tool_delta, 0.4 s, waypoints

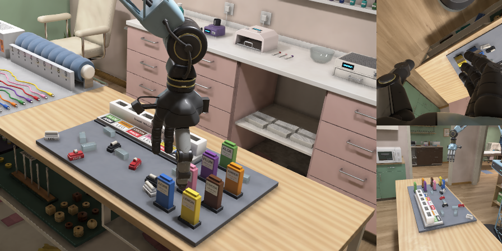R 11 531 890, 0 100 0, -24 -1 97, 116, tips 0 -74 176, 30 66 178, 0 66 178, -30 66 178. Camera 1692, 3 44 90, 100 -8 0

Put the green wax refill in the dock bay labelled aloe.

R438587511500499524471t500513500i500482500m500482500r500482500
